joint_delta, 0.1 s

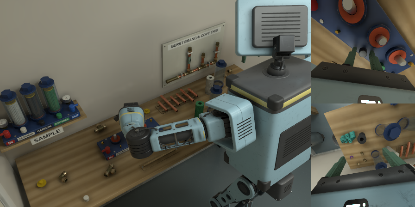R joints 109 65 -87 113 -82 99 -131, 402 -331 273, 0 1 -100, 0 100 1, 110. L joints 78 71 -87 96 80 -73 -124, 415 453 47, 0 1 -100, 50 -87 -1, 38. Torso joints 509. Base. Camera -504 876 1190, 64 -39 -67, -54 -84 -2

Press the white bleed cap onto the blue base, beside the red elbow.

R500500500500500500500500 L507509506514499490510500 B500500500
